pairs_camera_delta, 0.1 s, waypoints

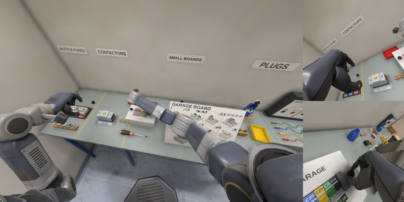R 12 84 770, 4 67 74, 96 -24 16, 8, tips 15 32 124, 17 66 125, 6 44 63, -10 41 56, -22 41 51. L -345 26 486, 0 33 94, 0 94 -33, 32, tips 15 -15 125, 15 -78 126, 7 -44 74, -10 -40 66, -22 -39 59. Base. Camera 724, 0 -67 -74

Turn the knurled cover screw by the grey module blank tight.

R: position x=+0 y=+1 z=+0 rotation rx=-0.1 ry=-24.3 rz=-26.4 grip=-1 thumb thumb_x=+0 thumb_y=+0 thumb_z=+0 index index_x=+0 index_y=-2 index_z=+0 middle middle_x=+0 middle_y=+0 middle_z=+0 ring ring_x=+0 ring_y=+0 ring_z=+0 little little_x=+0 little_y=+0 little_z=+0 | L: position x=+1 y=+0 z=-1 rotation rx=-0.2 ry=+0.1 rz=+0.6 grip=-1 thumb thumb_x=+0 thumb_y=+0 thumb_z=+0 index index_x=+0 index_y=+0 index_z=+0 middle middle_x=+0 middle_y=+0 middle_z=+0 ring ring_x=+0 ring_y=+0 ring_z=+0 little little_x=+1 little_y=+0 little_z=+0 | base forward=+0 left=+0 turn_left=+0.0
